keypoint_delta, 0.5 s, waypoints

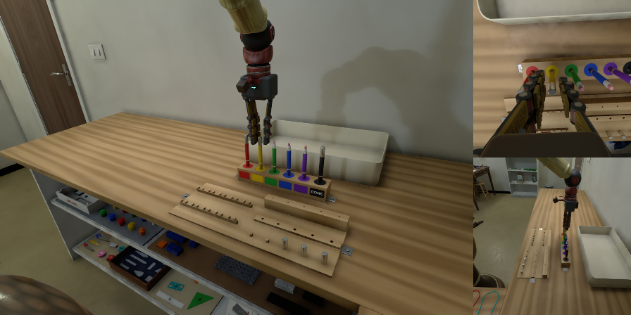R 53 291 728, 1 100 1, 85 0 -53, 22. Base. Camera 436, -3 44 90, 100 7 0

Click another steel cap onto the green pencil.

R500469479499499500499499500 B500500500
